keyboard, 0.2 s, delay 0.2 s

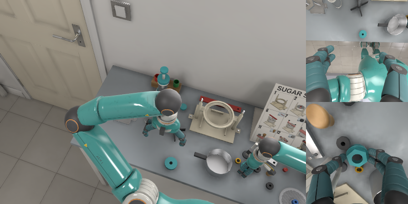R 426 1107 342, 0 100 0, -74 0 -67, 51, tips 0 -35 145, 12 33 146, -12 33 147. L 49 835 364, 0 100 0, 93 0 -36, 110, tips 0 64 146, 12 -63 147, -12 -63 147. Base. Camera 1977, 1 86 52, 100 -1 0

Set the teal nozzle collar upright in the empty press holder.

R> x18 thumb 0 12 -4 index 0 -10 -3 middle 0 -10 -3 L> x26 thumb 0 -4 0 index 0 6 0 middle 0 6 0
